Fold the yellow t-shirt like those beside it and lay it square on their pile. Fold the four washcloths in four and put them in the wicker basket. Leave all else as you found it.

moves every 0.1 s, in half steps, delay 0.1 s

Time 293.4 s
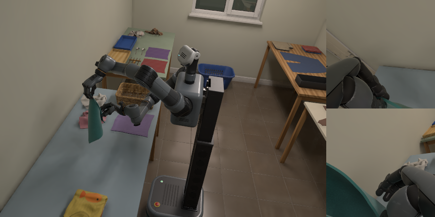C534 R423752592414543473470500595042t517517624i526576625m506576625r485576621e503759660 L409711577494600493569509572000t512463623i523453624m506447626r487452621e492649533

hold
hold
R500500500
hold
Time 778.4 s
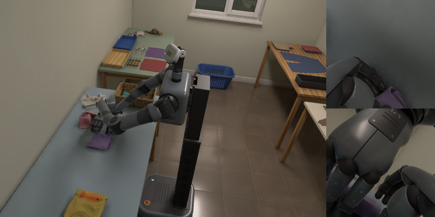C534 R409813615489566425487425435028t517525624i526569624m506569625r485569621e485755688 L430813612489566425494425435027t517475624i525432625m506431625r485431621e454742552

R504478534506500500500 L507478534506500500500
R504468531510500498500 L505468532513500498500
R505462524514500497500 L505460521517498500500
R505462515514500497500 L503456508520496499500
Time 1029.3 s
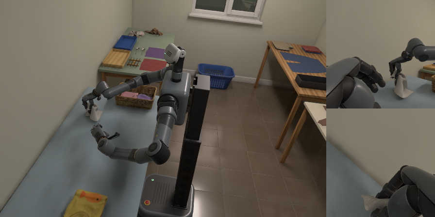C534 R383788653492600500400492503002t517531624i524550625m506549625r487548621e487744704 L429771569509562578579543456043t517483624i526424625m506423624r485423621e514722480

R503474500
R501484501500498500500
hold
hold
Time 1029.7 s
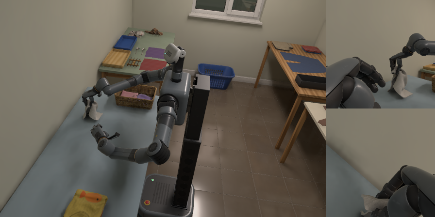C534 R384783653492600500400492501002t517531624i524550625m506549625r487548621e487742705 L429771569509562578579543456043t517483624i526424625m506423624r485423621e514722480

hold
hold
hold
hold
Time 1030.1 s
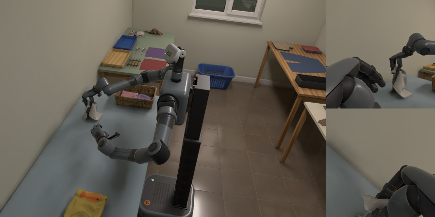C534 R384783653492600500400492501002t517531624i524550625m506549625r487548621e487742705 L429771569509562578579543456043t517483624i526424625m506423624r485423621e514722480

hold
R503488497500498503500 L500498503501496499500
R504474496500496503500 L500498503504494496500
R506464497500494503500 L500498503504492496500
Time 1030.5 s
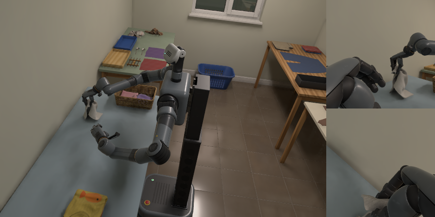C534 R384780652491600500400491499002t517531624i524550625m506549625r487548621e487742706 L429771570509561579581542459043t517483624i526424625m506423624r485423621e514723480

R505460494499494501500 L499498504507490496500
R505454494499494501500 L499500507507488496500
R505448491500492503500e496476513 L499498507505488494500
R507442493500492503500 L500498506507486493500
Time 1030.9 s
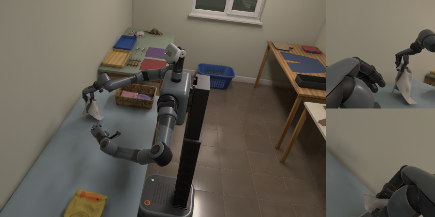C534 R385771651489599499401489494002t517531623i524550625m506549625r487548621e487738708 L429771571504557582585541467043t517483624i526424625m506423624r485423621e518726481

R507440493500492503500 L500498508510484493500
R508436491500490503500 L500500508508482491500
R508434488500490503500 L499498510508482491500
R512438481500490503500 L499498510510480490500
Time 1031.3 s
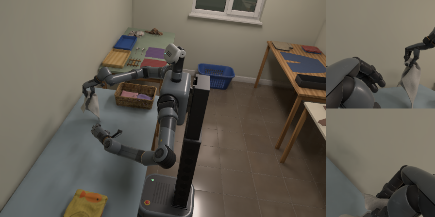C534 R387757649486599499402486488002t517531623i524550625m506549625r487548621e486733710 L428770573497551586591537481043t517483624i526424625m506423624r485423621e523732482

R516442471499488501500 L499498510512478490500
R519442463499486501500 L499496510512476490500
R521442457499486501500 L499496510511474488500
R521442457500486500500e484476493 L500498511511474486500
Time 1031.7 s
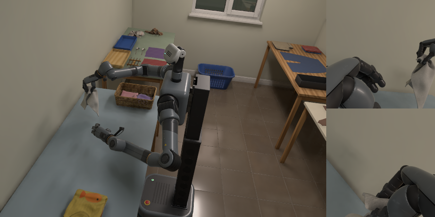C534 R391745641485599497404485479002t518532623i524550625m506549625r487548621e484730710 L427770575485544588595530501043t517483624i526424625m506423624r485423621e532743487

R519444460500486500500e484470496 L499498513512474487500
R522454460500488500500e484480491 L499498513511474488500
R523470458500490500500e486488489 L500498511510474487500
R521478457500490500500 L500496511510476487500
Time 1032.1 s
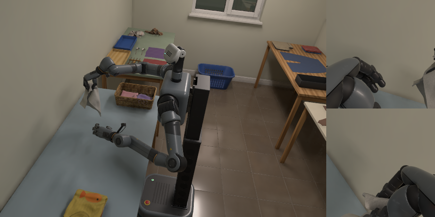C534 R395735633485599495406484470001t518532623i524550625m506549625r487548621e481725708 L427769578472539588596519522043t517483624i526424625m506423624r485423621e542756498

R523484458501490499500 L500498511512476487500
R522486460501492499500 L499498510511478488500
R520488464500492497500 L499498510508478488500
R516488468499492499500 L500498508508480488500
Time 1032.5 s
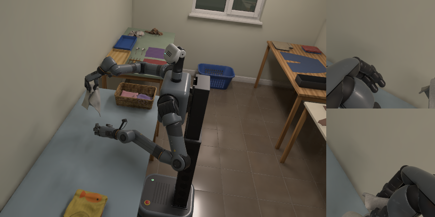C534 R400732624486599495408486464001t518532623i524550625m506549625r487548621e478724705 L426768580461535585592509539043t517483624i526424625m506423624r485423621e548766513

R515488473500494500500 L500496508507484490500
R514490477500496500500 L499498507505486491500
R509492481500496500500 L499498504505488494500
R505496489 L500500503
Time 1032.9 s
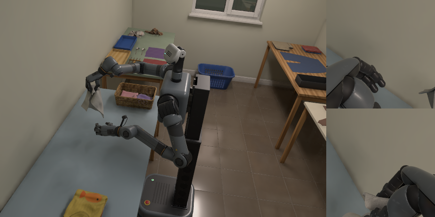C534 R403730619487599494409485460001t518532623i524550625m506549625r487548621e476723703 L426768581454534582587501549043t517483624i526424625m506423624r485423621e552771524

L501500501501498499500
hold
hold
hold
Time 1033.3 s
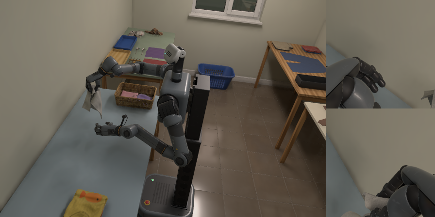C534 R403730618487599494409485460001t518532623i524550625m506549625r487548621e476723702 L426768582453534582587500550043t517483624i526424625m506423624r485423621e552771525

hold
hold
hold
hold
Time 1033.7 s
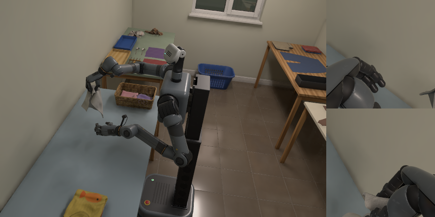C534 R403730618487599494409485460001t518532623i524550625m506549625r487548621e476723703 L426768582453534582587500550043t517483624i526424625m506423624r485423621e552771525

hold
hold
hold
hold
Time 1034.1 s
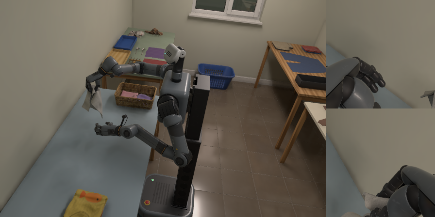C534 R403730618487599494409485460001t518532623i524550625m506549625r487548621e476723703 L426768582453534582587500550043t517483624i526424625m506423624r485423621e552771525

hold
hold
hold
hold
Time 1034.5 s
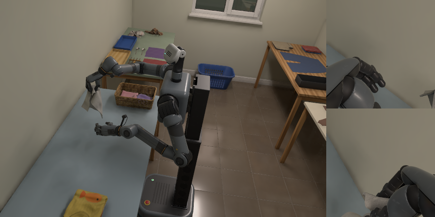C534 R403730618487599494409485460001t518532623i524550625m506549625r487548621e476723703 L426768582453534582587500550043t517483624i526424625m506423624r485423621e552771524

hold
hold
hold
hold
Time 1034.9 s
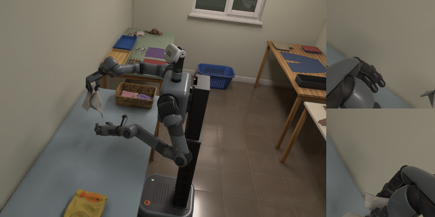C534 R403730618487599494409485460001t518532623i524550625m506549625r487548621e476723703 L426768582453534582587500550043t517483624i526424625m506423624r485423621e552771524

hold
hold
hold
hold
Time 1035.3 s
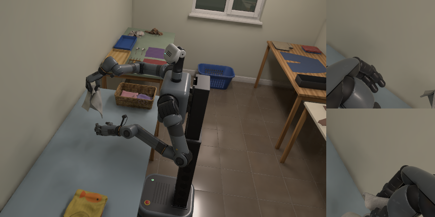C534 R403730618487599494409485460001t518532623i524550625m506549625r487548621e476723703 L426768582453534582587500550043t517483624i526424625m506423624r485423621e552771524

hold
hold
hold
hold
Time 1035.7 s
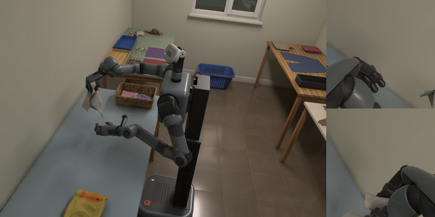C534 R403730618487599494409485460001t518532623i524550625m506549625r487548621e476723703 L426768582453534582587500550043t517483624i526424625m506423624r485423621e552771525

hold
hold
hold
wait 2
L488502513501498501500
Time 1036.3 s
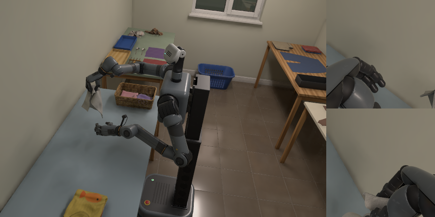C534 R403730618487599494409485460001t518532623i524550625m506549625r487548621e476723703 L426768582453534582587500550043t517483624i526424625m506423624r485423621e552771525

L475504526506498503500
L464506538509496505500
L459506544512494508500e472526564
L456506546512494508500e466524559
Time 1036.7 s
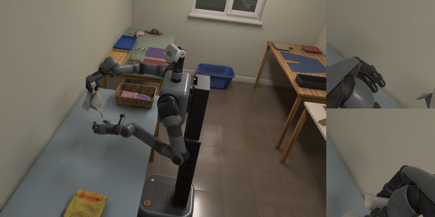C534 R403730618487599494409485460001t518532623i524550625m506549625r487548621e476723703 L419769589450527582585500552043t517483624i526424625m506423624r485423621e547777535

L457506545510494507500e463520548
L464506538510496507500e469516542
L473504529509496505500e478510540
L485502516e489506529
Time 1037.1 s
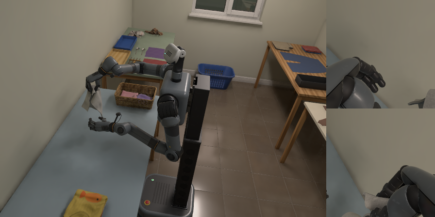C534 R403730618487599494409486460001t518532623i524550625m506549625r487548621e476723703 L411769597446519582583500555043t517483624i526424625m506423624r485423621e540780545

L496500507
hold
hold
hold
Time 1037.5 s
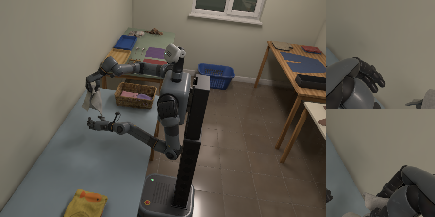C534 R403730618487599494409485460001t518532623i524550625m506549625r487548621e476723703 L410769598445518582583500555043t517483624i526424625m506423624r485423621e539781546

hold
hold
hold
hold
hold
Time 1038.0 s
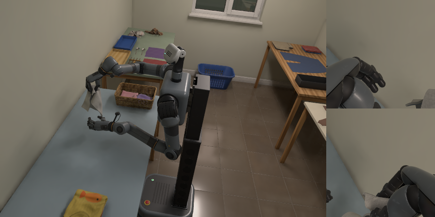C534 R403730618487599494409485460001t518532623i524550625m506549625r487548621e476723703 L410769598445518582583500555043t517483624i526424625m506423624r485423621e539781546

hold
hold
hold
hold
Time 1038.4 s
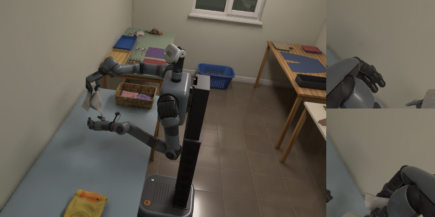C534 R403730618487599494409485460001t518532623i524550625m506549625r487548621e476723703 L410769598445518582583500555043t517483624i526424625m506423624r485423621e539781546

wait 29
L492498506500502500500
L482498513501504501500
L472498521501506501500
L467496524500506500500
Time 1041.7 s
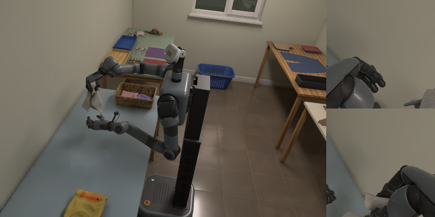C534 R403730618487599494409485460001t518532623i524550625m506549625r487548621e476723703 L407769601448517583585500553043t517483624i526424625m506423624r485423621e535782546

L464496526500506500500
L463496528500506500500
L465496528500506500500
L468496525500506500500
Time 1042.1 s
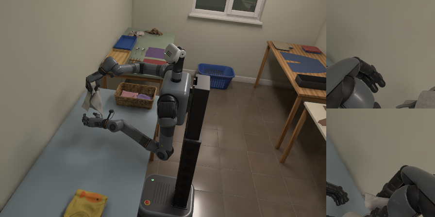C534 R403730618487599494409485460001t518532623i524550625m506549625r487548621e476723703 L399768607451517586587500549043t517483624i526424625m506423624r485423621e524782546

L472498521501506499500
L478498518
L488498510500502500500
hold
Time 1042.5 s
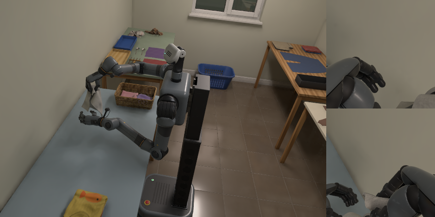C534 R403730618487599494409485460001t518532623i524550625m506549625r487548621e476723703 L394768610454517587589500547043t517483624i526424625m506423624r485423621e518782546

hold
hold
hold
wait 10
L502498510t500502500i500498500m500498500r500498500e496498499
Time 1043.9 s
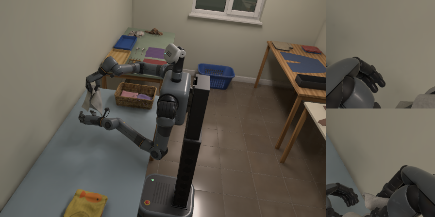C534 R403730618487599494409485460001t518532623i524550625m506549625r487548621e476723703 L394768610454517587589500546043t517483624i526424625m506423624r485423621e517782546

L501498520t500504500i500496500m500496500r500496500e493500504
L499500527500498500500m500496500e490500513
L497500533e489500517
L492498534500498500500i500499500e484498517
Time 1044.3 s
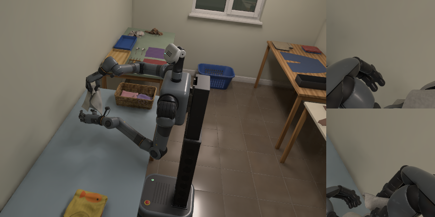C534 R403730618487599494409486460001t518532623i524550625m506549625r487548621e476723703 L394768615454517587588500547050t517487624i527420625m506419624r484419621e516782548

L490500534500498500500e481498518
L488500530500498500500e478498515
L485498527500498500500e475498512
L484500523500498500500e475496509
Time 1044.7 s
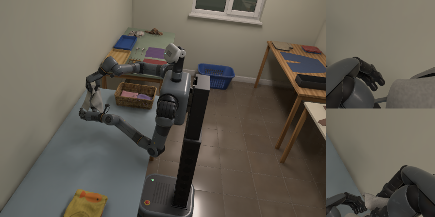C534 R403730618487599494409485460001t518532623i524550625m506549625r487548621e476723703 L391768622452517586588500548051t517487624i527420625m506419624r484419621e511782552

L485500519500498500500e479496508
L492500509
hold
hold
